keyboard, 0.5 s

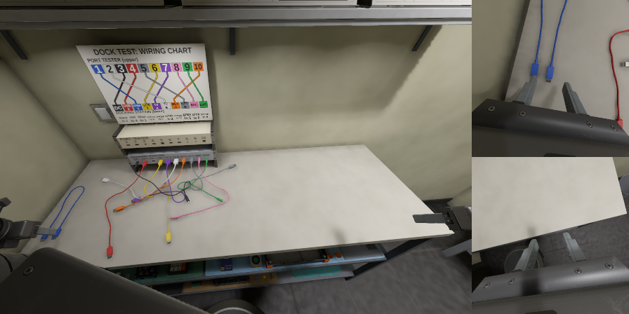R 504 412 207, -2 90 43, 100 -1 6, 50. L -679 598 244, -5 94 34, 99 0 16, 50. Base. Camera 656, 0 69 73, 100 0 0

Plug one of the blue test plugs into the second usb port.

L> a1 f33 w2 q2 x25
